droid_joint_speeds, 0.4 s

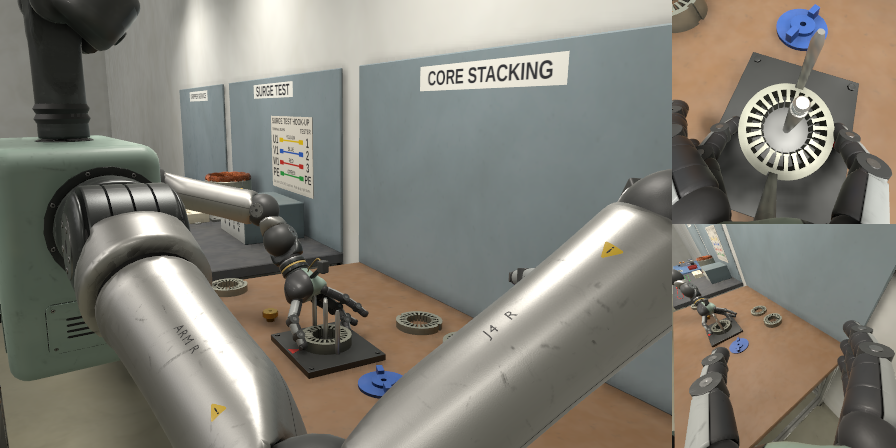R joints -2 70 38 96 -74 34 147, 527 -444 301, 61 72 -33, 75 -66 -4, 126, tips 0 -75 145, 23 74 147, 0 74 147, -23 74 147. L joints 77 58 -91 108 -46 13 148, 523 128 34, 10 -66 -75, -99 -15 0, 102, tips 0 64 144, 23 -100 130, 0 -56 147, -23 -102 130. Torso joints 714. Base. Camera -36 -800 499, 52 83 -21, 85 -53 -1

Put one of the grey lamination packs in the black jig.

[0.00, 0.00, 0.00, 0.00, 0.00, 0.00, 0.00, 0.00, 0.000, 0.000, 0.000, 0.000, 0.000, 0.000, 0.000, 0.000, 0.000, 0.000, 0.000, 0.000, 0.01, 0.00, 0.01, 0.01, -0.01, 0.00, 0.01, 0.09, 0.000, 0.018, 0.000, 0.000, -0.003, -0.001, 0.000, -0.023, -0.001, 0.000, 0.002, 0.001, 0.000, 0.000, 0.000, 0.000]
